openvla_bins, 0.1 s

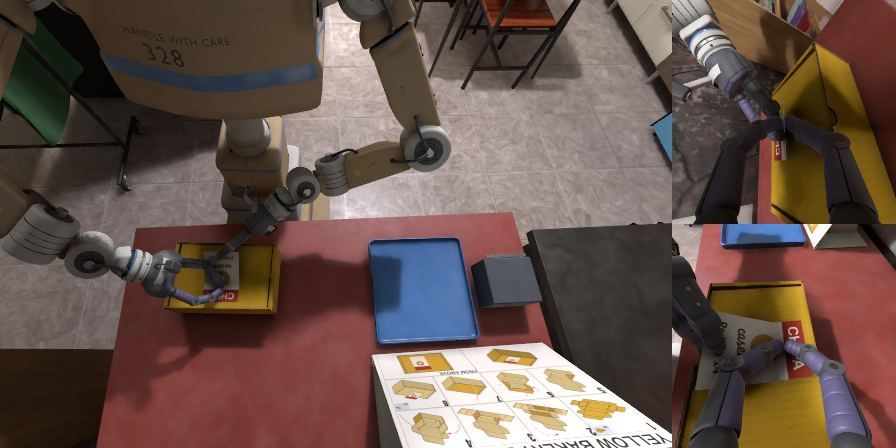R -260 139 689, 69 37 62, -13 91 -39, 0, tips 0 -9 146, 0 8 146. L -251 67 697, -76 64 7, -3 -15 99, 0, tips 0 8 145, 0 -9 145. Base. Camera 800, 5 -37 -93

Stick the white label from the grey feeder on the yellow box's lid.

128 128 128 128 128 128 28 128 127 128 128 128 128 128 125 130 128 128 128 30 128 130 128 128 127 128 128 128 128
